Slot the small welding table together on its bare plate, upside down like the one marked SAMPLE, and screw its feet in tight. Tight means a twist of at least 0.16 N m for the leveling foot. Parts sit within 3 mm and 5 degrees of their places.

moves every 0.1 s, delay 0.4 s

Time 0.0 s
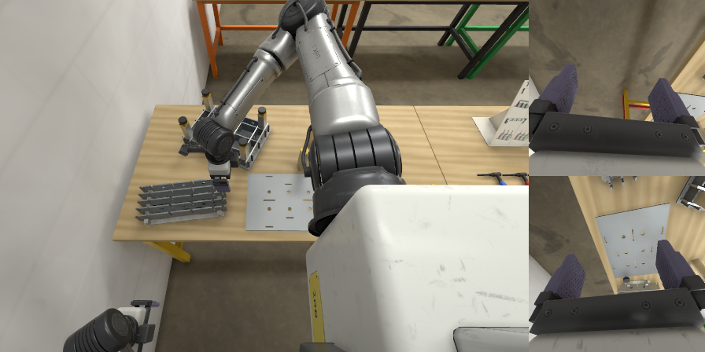C561 R469654335500600500500500600094e522571385 L426669235500600500500500600094e476647175 E410561

hold
Le493495493
Le482487482
Le474480475
Le472476475
Le472473478
Le473470480
Le473468483
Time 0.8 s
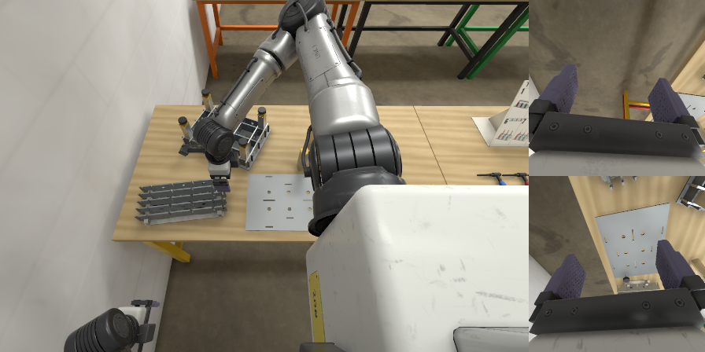C561 R469654335500600500500500600094e522571385 L426670235500600500501500600094e473645171 E410561

Le473466486
Le474464489
Le476462492
Le477461496
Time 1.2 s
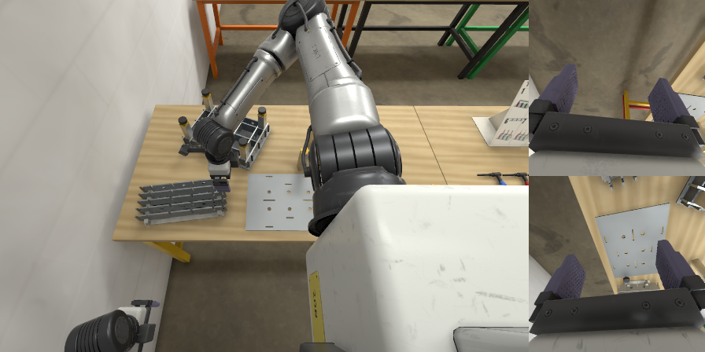C561 R469654335500600500500500600094e522571385 L426670235500600500501500600094e461634162 E410561

Le478460499
Le480460502
Le481458506
Le483457509
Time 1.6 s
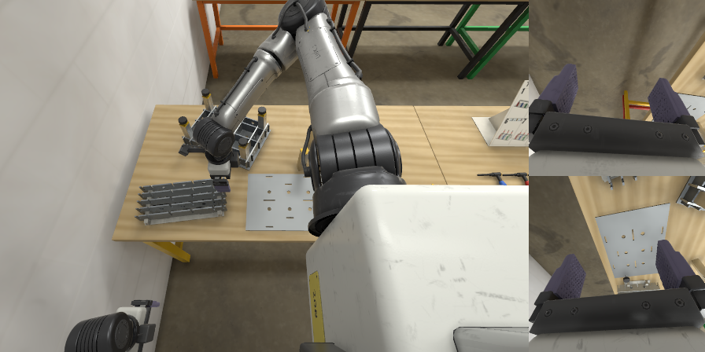C561 R469654335500600500500500600094e522571385 L426670235500600500500500600094e450619157 E410561

Le485457514
Le488459515
Le492470513
hold
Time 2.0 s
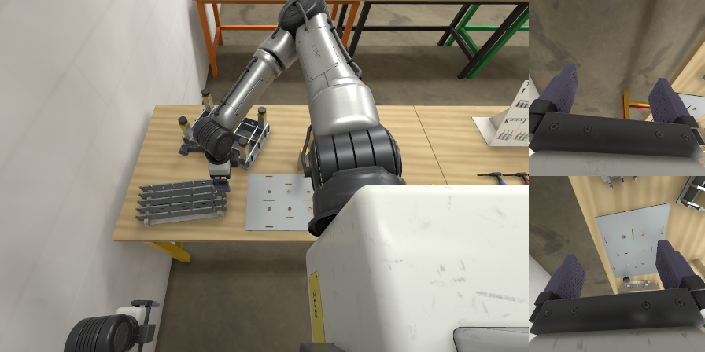C561 R469654335500600500500500600094e522571385 L426670235500600500500500600094e441601158 E410561

hold
hold
hold
hold
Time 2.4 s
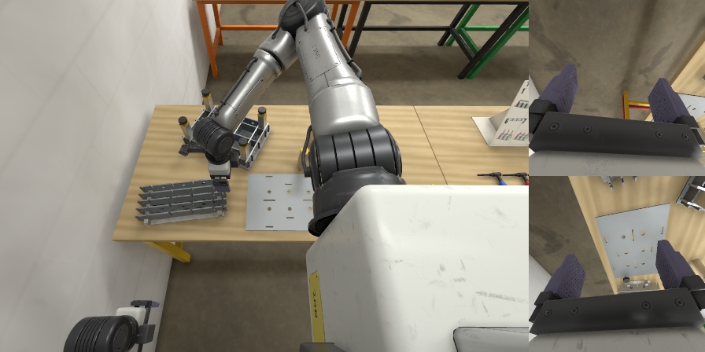C561 R469654335500600500500500600094e522571385 L426669235500600500500500600094e436585163 E410561

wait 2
R500499500e497495500 L500499500e499500499
Re495492500 Le499501498
Re495491499 Le499503498
Re495491499 Le499503498
Re495491498 Le499505498
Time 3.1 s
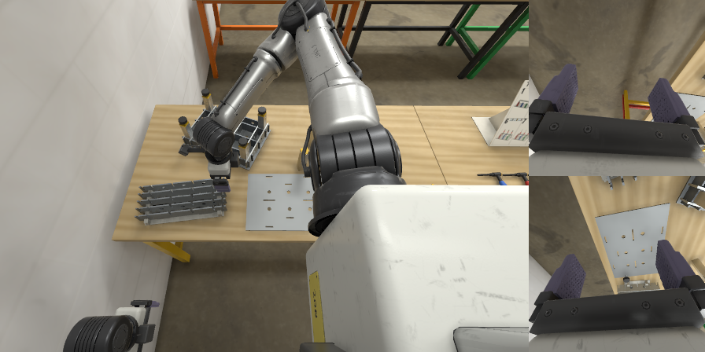C561 R469654335500600500500500600094e522571385 L426669235500600500500500600094e436584164 E410561

Re495490497 Le499505497
Re496491496 Le499506497
Re497491496 Le499506497
Re498492495 Le500507497
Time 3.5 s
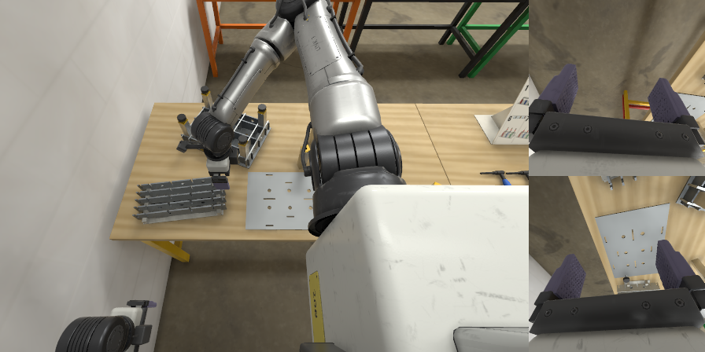C561 R469649335500600500500500600094e520563384 L426665235500600500500500600094e435581163 E410561

Re500494494 Le500507496
Re502495494 Le500508496
Re503496493 Le500507497
Re505498493 Le500507497
